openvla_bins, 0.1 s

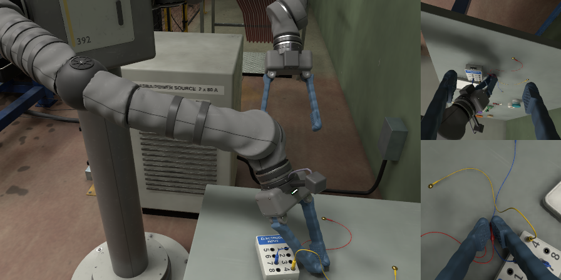R 190 219 655, 43 90 5, -71 38 -60, 3. L 171 -34 797, -1 99 -14, 100 0 -3, 101. Camera 553, -1 -85 -53

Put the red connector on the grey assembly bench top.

128 125 127 128 128 128 0 128 128 128 128 128 128 208
